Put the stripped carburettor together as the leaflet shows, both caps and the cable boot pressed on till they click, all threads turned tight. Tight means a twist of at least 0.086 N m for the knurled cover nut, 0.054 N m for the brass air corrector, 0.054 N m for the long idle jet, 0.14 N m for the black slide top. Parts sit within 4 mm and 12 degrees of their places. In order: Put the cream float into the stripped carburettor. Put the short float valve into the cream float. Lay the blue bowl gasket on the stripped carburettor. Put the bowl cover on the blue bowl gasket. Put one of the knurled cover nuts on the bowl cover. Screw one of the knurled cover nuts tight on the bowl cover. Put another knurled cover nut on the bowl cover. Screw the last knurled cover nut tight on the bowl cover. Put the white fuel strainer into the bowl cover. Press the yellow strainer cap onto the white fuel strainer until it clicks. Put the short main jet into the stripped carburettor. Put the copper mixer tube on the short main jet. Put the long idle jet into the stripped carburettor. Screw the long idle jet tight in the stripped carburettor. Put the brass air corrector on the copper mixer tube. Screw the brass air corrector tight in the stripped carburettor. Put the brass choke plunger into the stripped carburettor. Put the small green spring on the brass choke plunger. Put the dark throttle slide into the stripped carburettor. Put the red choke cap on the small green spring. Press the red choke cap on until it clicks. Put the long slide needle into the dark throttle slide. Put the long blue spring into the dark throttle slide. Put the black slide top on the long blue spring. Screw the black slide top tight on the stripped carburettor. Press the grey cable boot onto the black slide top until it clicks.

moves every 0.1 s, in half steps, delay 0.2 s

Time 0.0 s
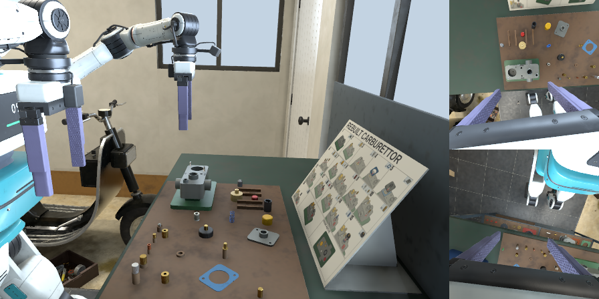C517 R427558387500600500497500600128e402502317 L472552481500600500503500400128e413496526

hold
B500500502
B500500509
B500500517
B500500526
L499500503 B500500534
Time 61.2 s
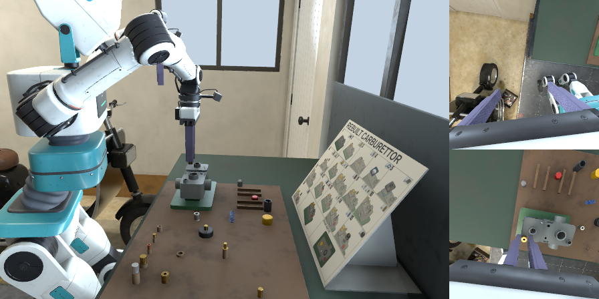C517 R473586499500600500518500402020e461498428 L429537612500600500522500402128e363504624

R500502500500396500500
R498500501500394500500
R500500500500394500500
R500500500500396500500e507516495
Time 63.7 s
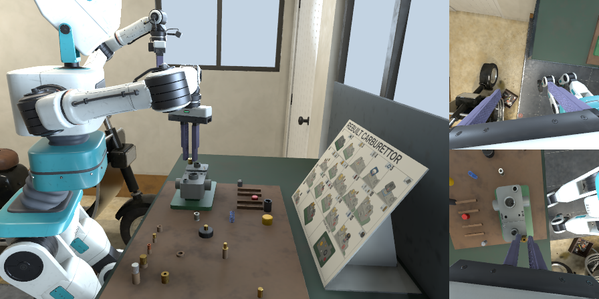C517 R473586499500600500405500531020e470521424 L429537612500600500522500402128e363504624

hold
hold
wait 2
R500500500500546500500
R500500500500590500500e496484500
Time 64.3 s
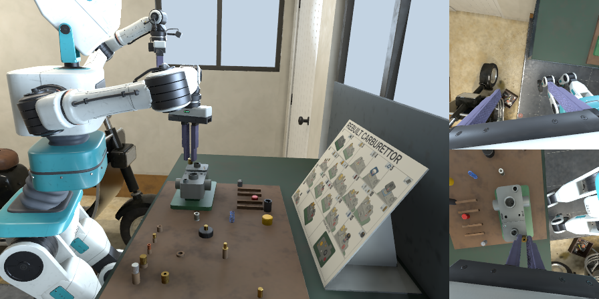C517 R473586499500600500405500531014e469521424 L429537612500600500522500402128e363504624

R500500500500604500500
R500500500500604500500
R500500500500604500500e495480504
R500500500500604500500
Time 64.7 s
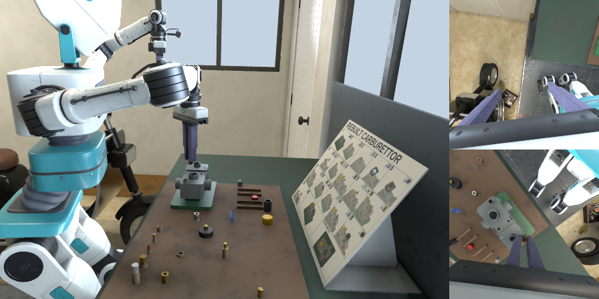C517 R473586499500600500452500588014e469518424 L429537612500600500522500402128e363504624

R500500500500604500500
R500500500500604500500
R500500500500604500500e494482502
R500500500500606500500
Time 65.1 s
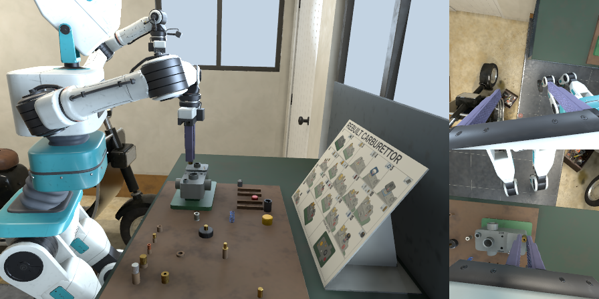C517 R473586499500600500530500595014e468514424 L429537612500600500522500402128e363504624

R500500500501606502500e493478503
R500500500501604502500
R500500500500604500500
R500500500500604500500
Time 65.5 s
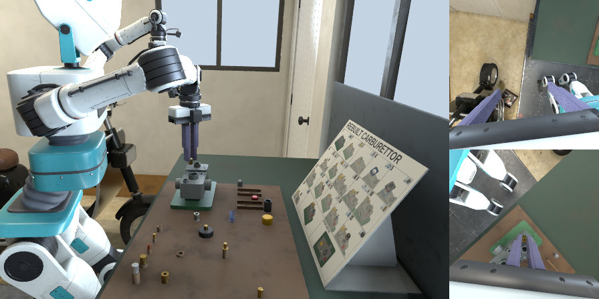C517 R473586499500600500590500544014e466509425 L429537612500600500522500402128e363504624

R499500498500604500500e490476506
R499500498500604500500
R499500498500604500500
R499500498498606501500
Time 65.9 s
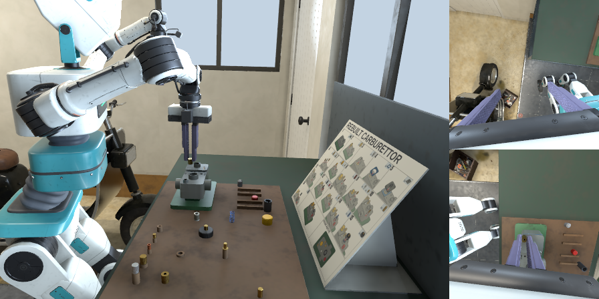C517 R473586499500600500594500466014e464505426 L429537612500600500522500402128e363504624

R500500500498606501500e487472511
R500500500500604500500
R500500500500604500500
R500500500500604500500
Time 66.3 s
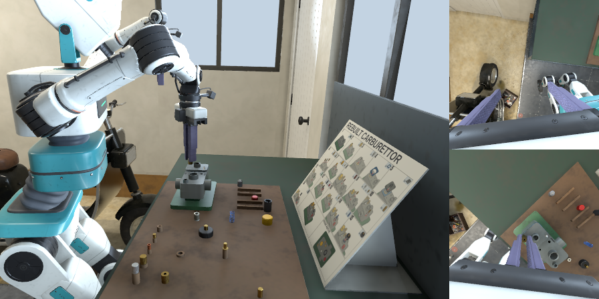C517 R473586499500600500540500408014e462499427 L429537612500600500522500402128e363504624

R500500500500604500500e482468514
R500500500500604500500
R498500501500604500500
R498500501500604500500
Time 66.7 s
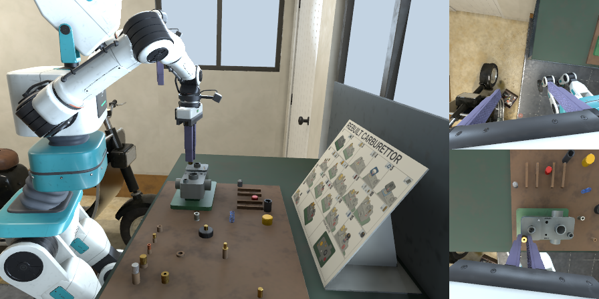C517 R473586499500600500461500408014e458493430 L429537612500600500522500402128e363504624

R498500501500604500500
R500500500500598500510
R500500500500560500506
hold
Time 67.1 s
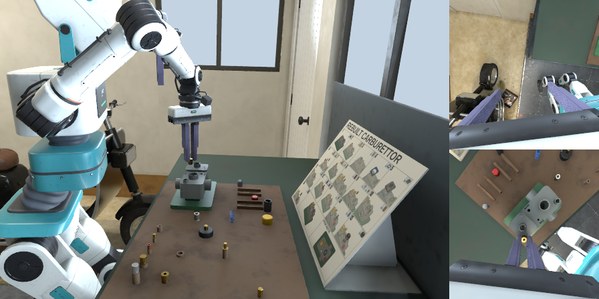C517 R473586499500600500407500462014e454487434 L429537612500600500522500402128e363504624

R500500500500502500500
hold
hold
hold
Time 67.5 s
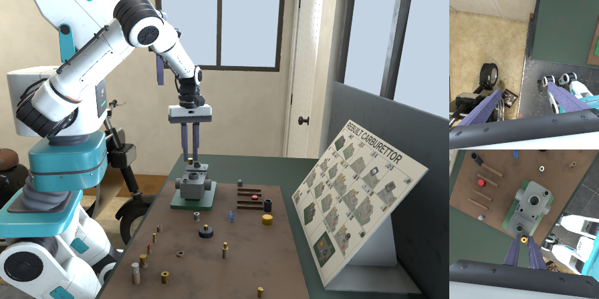C517 R473586499500600500404500471020e453486434 L429537612500600500522500402128e363504624

hold
R500500500500454500500
R500500500500410500500
R500500500500398500500
R500500500500396500500e518524486
R500500500500396500500
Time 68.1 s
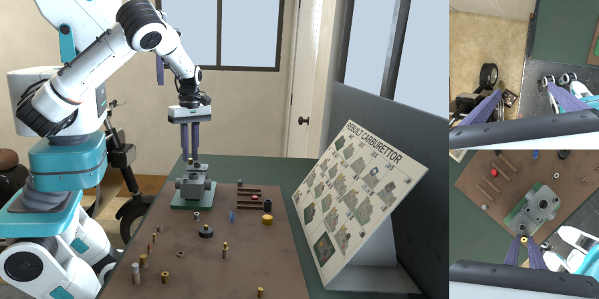C517 R473586499500600500426500433020e457491431 L429537612500600500522500402128e363504624

R500500500500396500500
R502500499499396498500
R502500499499396498500
R500500500500396500500
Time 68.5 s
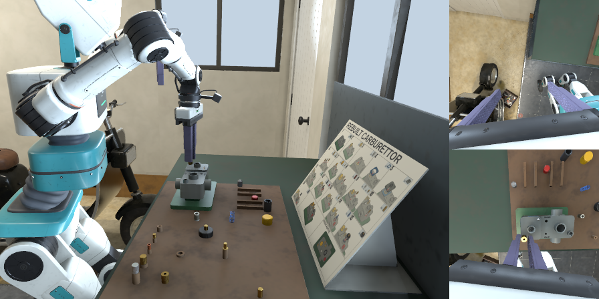C517 R473586499500600500498500400020e461497428 L429537612500600500522500402128e363504624

R500500500500396500500e510522492
R500500500500396500500
R500500500500394500500
R500500500500394500500
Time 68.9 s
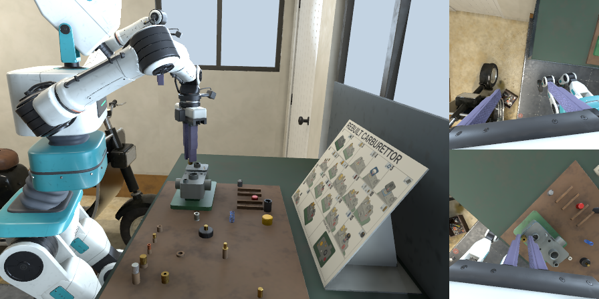C517 R473586499500600500571500429020e463503426 L429537612500600500522500402128e363504624

R500502500500396500500e508518499
R498502501500396500500
R500500500500396500500
R500500500500396500500
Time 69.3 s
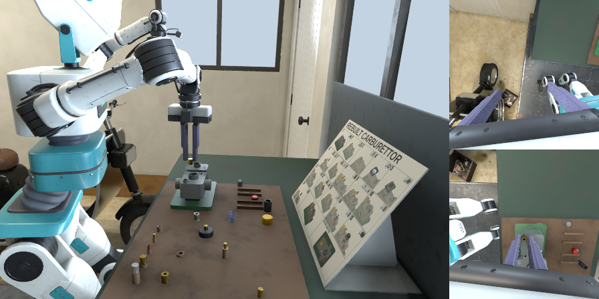C517 R473586499500600500600500503020e465508425 L429537612500600500522500402128e363504624

R500500500500396500500
R500500500500396500500e504514500
R500500500500396500500
R500500500500396500500
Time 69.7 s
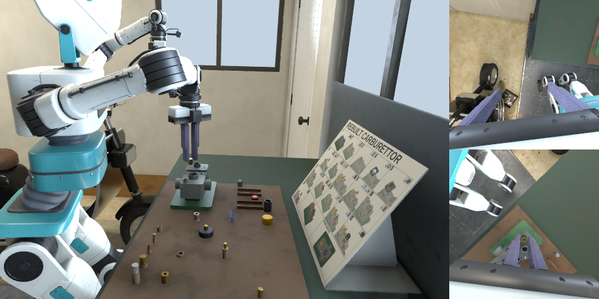C517 R473586499500600500567500574020e467512424 L429537612500600500522500402128e363504624

R500500500499396498500
R500500500499396498500e504512500
R499500498498394501500
R500500500500394500500
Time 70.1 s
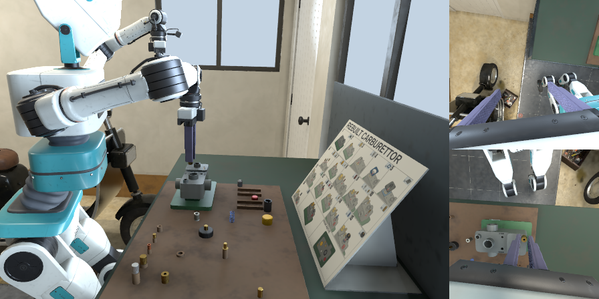C517 R473586499500600500493500600020e468516424 L429537612500600500522500402128e363504624

R500502500500396500500
R500500500500396500500e503510501
R500500500499404498500
R500500500499440498500
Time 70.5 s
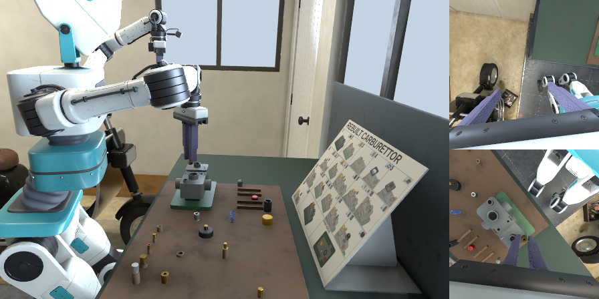C517 R473586499500600500423500564020e469520424 L429537612500600500522500402128e363504624

hold
hold
R500500500500500500480
hold
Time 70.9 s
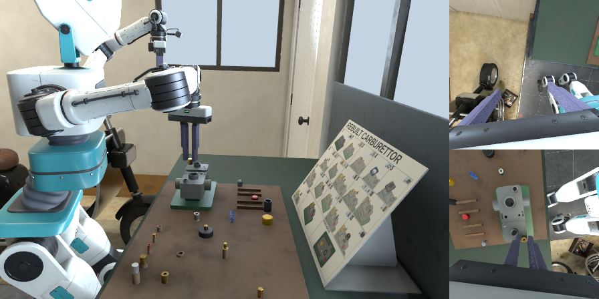C517 R473586499500600500405500532020e469520424 L429537612500600500522500402128e363504624

hold
hold
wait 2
R500500500500546500500
R500500500500590500500e496486501
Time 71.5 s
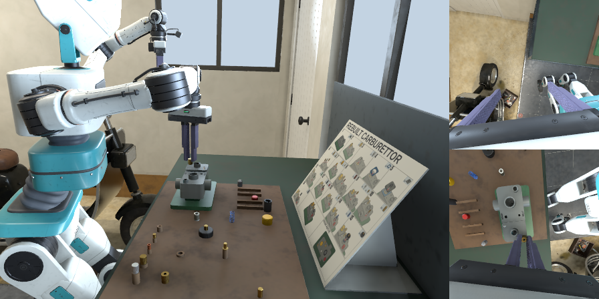C517 R473586499500600500405500532014e469520424 L429537612500600500522500402128e363504624

R500500500500602500500
R500500500500604500500
R500500500500606500500e496482500
R500500500500604500500
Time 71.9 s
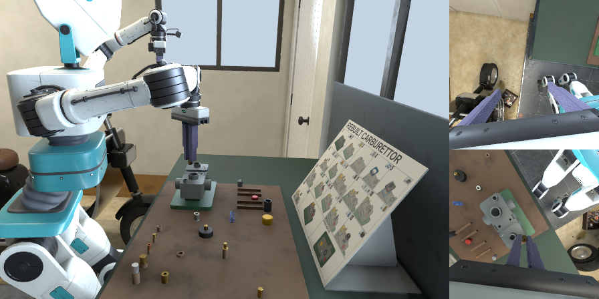C517 R473586499500600500443500582014e469518424 L429537612500600500522500402128e363504624

R500500500500604500500
R500500500500606500500e494480500
R500500500500604500500
R500500500500604500500
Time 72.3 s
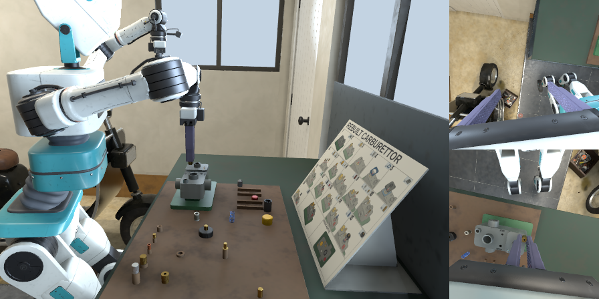C517 R473586499500600500520500598014e468514425 L429537612500600500522500402128e363504624

R500500500500604500500
R500500500500604500500e492478501
R500500500500606500500
R500500500500606500500
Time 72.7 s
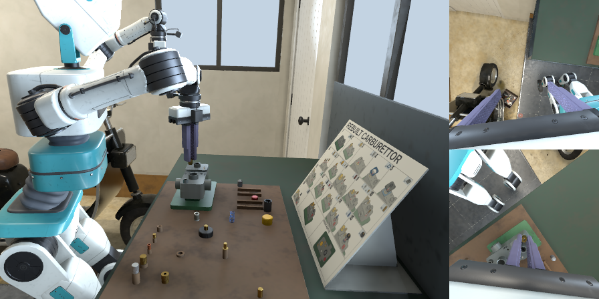C517 R473586499500600500585500553014e466510425 L429537612500600500522500402128e363504624

R499500498500604500500
R499500498500604500500e490476502
R499500498500604500500
R499500498500604500500
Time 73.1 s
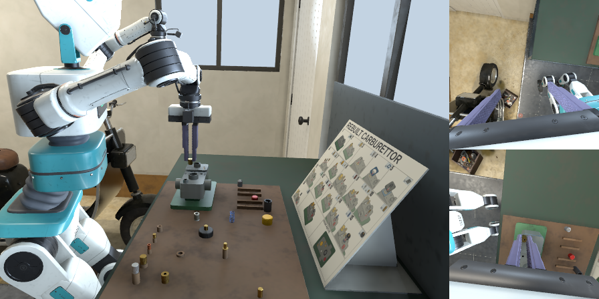C517 R473586499500600500597500475014e464505426 L429537612500600500522500402128e363504624

R499500498500604500500
R499498498500604500500e487472510
R499498498498604501500
R499498498498604501500
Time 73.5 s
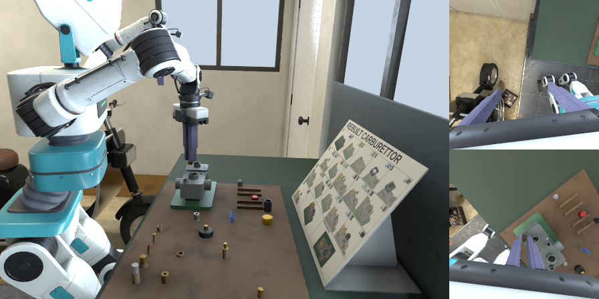C517 R473586499500600500549500413014e462500427 L429537612500600500522500402128e363504624

R500498500500604500500e484470513
R498498501500606500500
R498498501500606500500
R498498501500604500500
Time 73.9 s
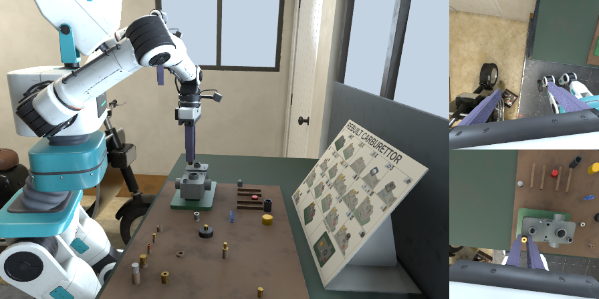C517 R473586499500600500471500404014e459494430 L429537612500600500522500402128e363504624

R498498501500604500500
R498498501500596500510e476470520
R500498500500558500506
R500498500500520500500
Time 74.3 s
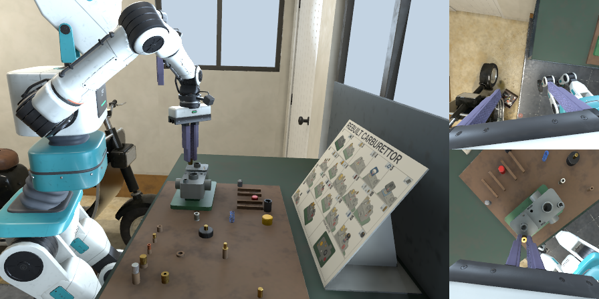C517 R473586499500600500411500455014e454488433 L429537612500600500522500402128e363504624

hold
hold
hold
hold
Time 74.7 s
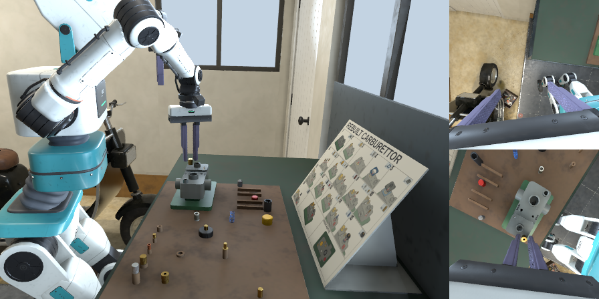C517 R473586499500600500404500471020e453487434 L429537612500600500522500402128e363504624

hold
R500500500500456500500
R500500500500412500500
R500502500500398500500
R500500500500398500500
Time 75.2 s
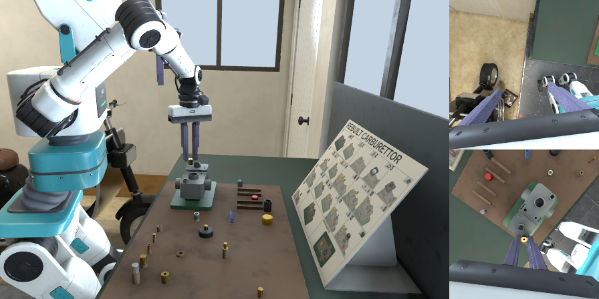C517 R473586499500600500419500441020e456490432 L429537612500600500522500402128e363504624

R500500500500398500500
R500500500500396500500
R500500500500396500500e513522490
R500500500500398500500
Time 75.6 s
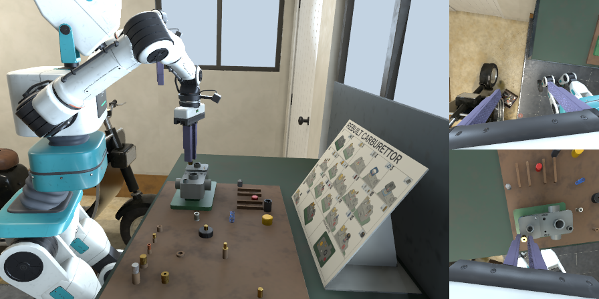C517 R473586499500600500486500401020e460497428 L429537612500600500522500402128e363504624

R500500500500398500500
R500502500500398500500
R500500500500398500500
R500500500500398500500e509518495
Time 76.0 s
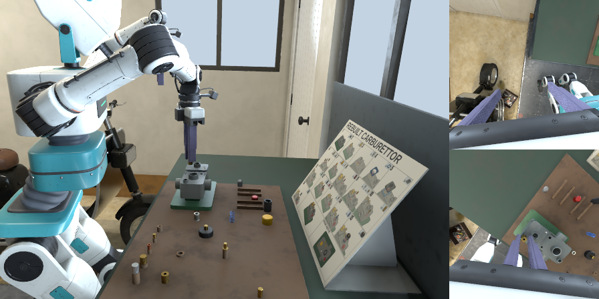C517 R473586499500600500561500421020e463502427 L429537612500600500522500402128e363504624

R500500500500398500500
R498500501500396500500
R500502500500396500500
R500500500500398500500e506516498
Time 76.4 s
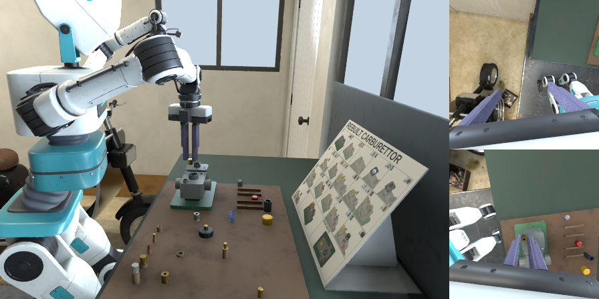C517 R473586499500600500599500488020e465507425 L429537612500600500522500402128e363504624

R500500500500398500500
R500500500500398500500
R500500500500398500500
R500500500500396500500
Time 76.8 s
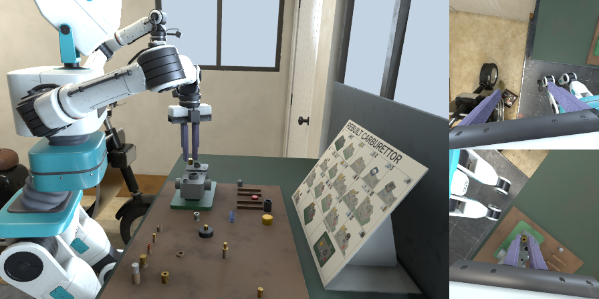C517 R473586499500600500578500562020e467511424 L429537612500600500522500402128e363504624

R500500500498396501500e504512500
R500502500500398500500
R500500500500398500500
R500500500500398500500
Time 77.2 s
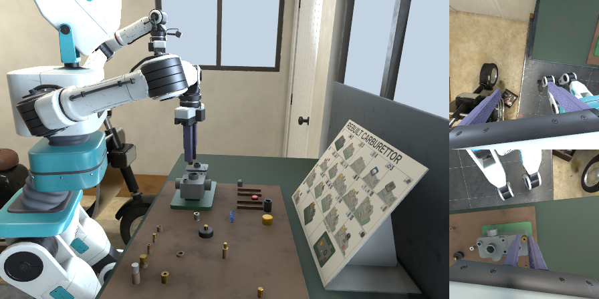C517 R473586499500600500510500599020e468515424 L429537612500600500522500402128e363504624

R501500502500398500500e503510501
R500500500499398498500
R500500500499396498500
R500500500500404500500
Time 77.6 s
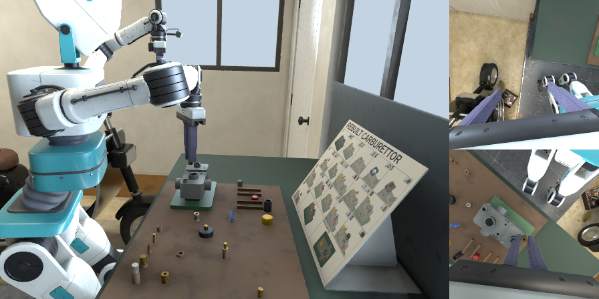C517 R473586499500600500436500577020e469518424 L429537612500600500522500402128e363504624

R500500500500442500500
R500500500500480500500
hold
R500500500500502500480
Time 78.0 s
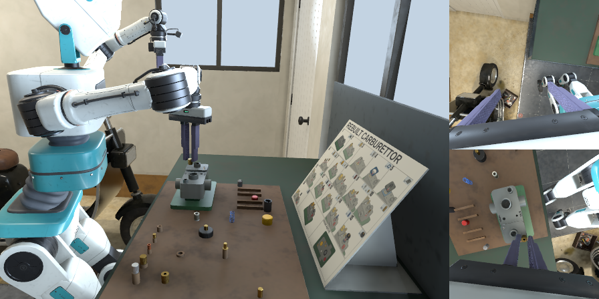C517 R473586499500600500408500540020e470521424 L429537612500600500522500402128e363504624

hold
hold
hold
hold
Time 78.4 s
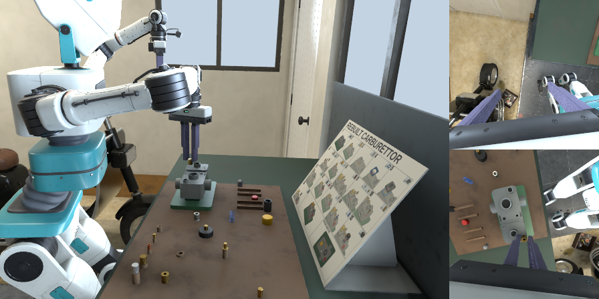C517 R473586499500600500409500541020e470521424 L429537612500600500522500402128e363504624

hold
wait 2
R500500500500544500500e497488499
R500500500500588500500
R500500500500600500500
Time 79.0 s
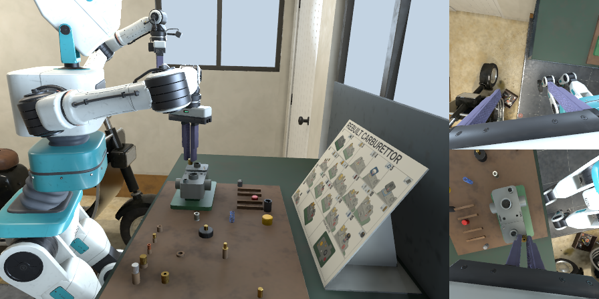C517 R473586499500600500411500545014e469520424 L429537612500600500522500402128e363504624

R500500500500602500500
R500500500500604500500e495480504
R500500500500602500500
R500500500500602500500
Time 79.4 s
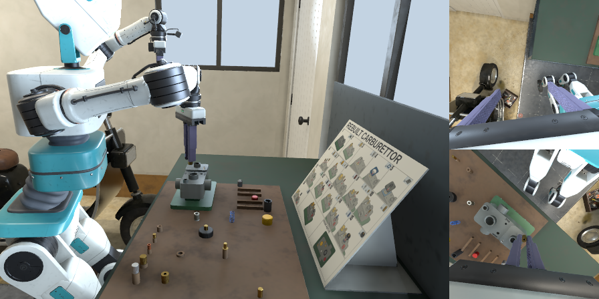C517 R473586499500600500468500595014e468516424 L429537612500600500522500402128e363504624

R500500500500604500500
R500500500501604502500e494480500
R500500500501602502500
R500500500500602500500
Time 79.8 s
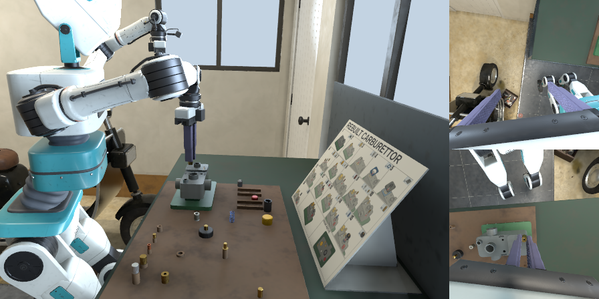C517 R473586499500600500546500589014e467513424 L429537612500600500522500402128e363504624

R500500500500602500500
R500500500500602500500e493480503
R500500500500604500500
R500500500500604500500
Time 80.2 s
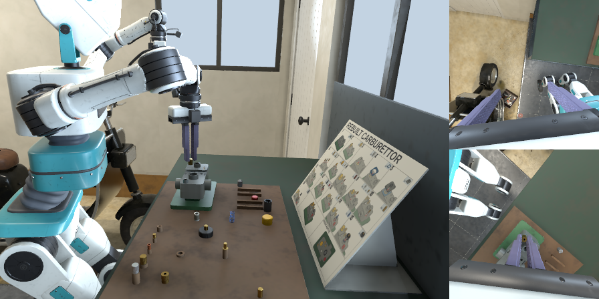C517 R473586499500600500595500530014e466509425 L429537612500600500522500402128e363504624

R500500500500602500500e490476506
R500500500500602500500
R500500500500602500500
R500500500500602500500
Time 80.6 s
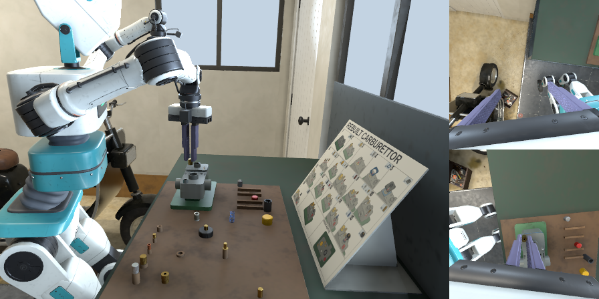C517 R473586499500600500588500453014e464504426 L429537612500600500522500402128e363504624

R500500500500604500500e487472510
R500500500500604500500
R500500500500602500500
R500500500500602500500
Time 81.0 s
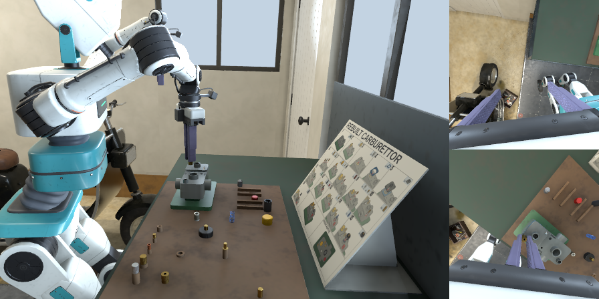C517 R473586499500600500528500404014e461499428 L429537612500600500522500402128e363504624

R500500500500604500500e484470513
R500500500500604500500
R500498500500604500500
R500498500501604502500
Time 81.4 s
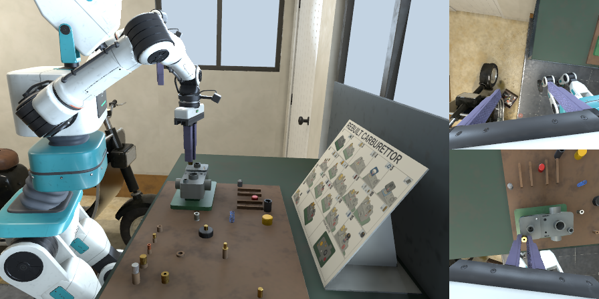C517 R473586499500600500451500413015e458493430 L429537612500600500522500402128e363504624

R500498500501596502500
R500500500500560500500
hold
hold
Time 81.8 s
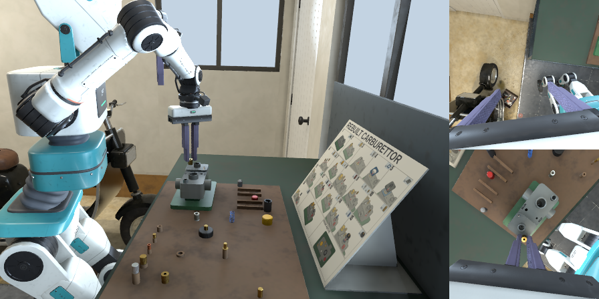C517 R473586499500600501406500467014e455488433 L429537612500600500522500402128e363504624

hold
R499500498500522500500
R499500498500542500500e485484512
R500500500498530501500
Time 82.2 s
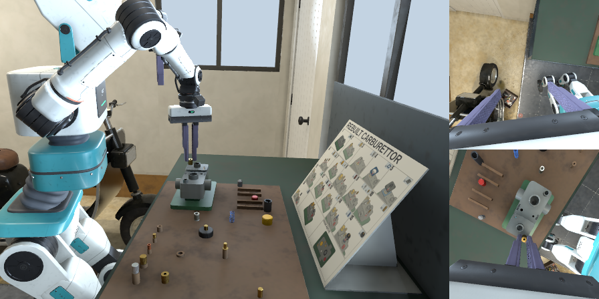C517 R473586499500600500404500473014e454487433 L429537612500600500522500402128e363504624

hold
hold
R500500500502500499510
R500500500502500499506
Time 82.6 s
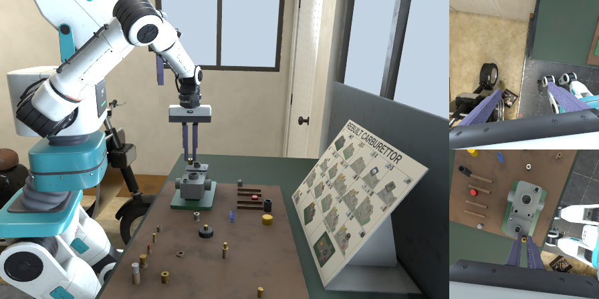C517 R473586499500600499400500490014e453486435 L429537612500600500522500402128e363504624

hold
hold
hold
hold
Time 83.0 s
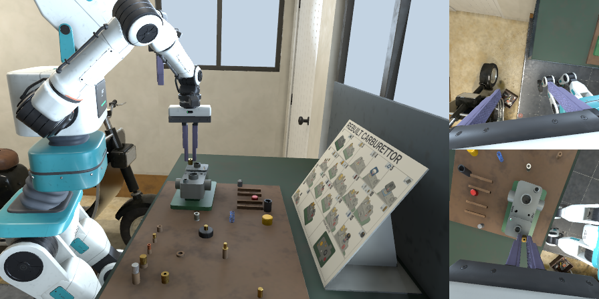C517 R473586499500600500400500490024e452486435 L429537612500600500522500402128e363504624

R500500500500492500500
R500500500500454500500
R500500500500414500500
R500500500500396500500
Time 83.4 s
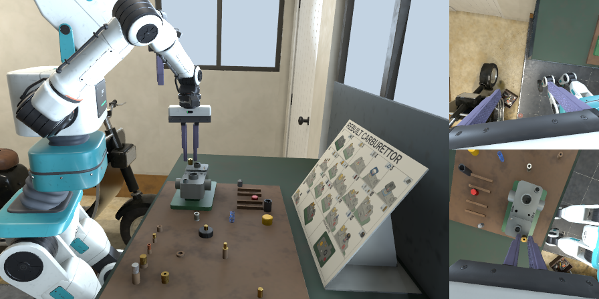C517 R473586499500600500402500483020e454487434 L429537612500600500522500402128e363504624

R500500500500392500500
R500500500500392500500
R500500500500392500500
R502500499500392500500e515524490
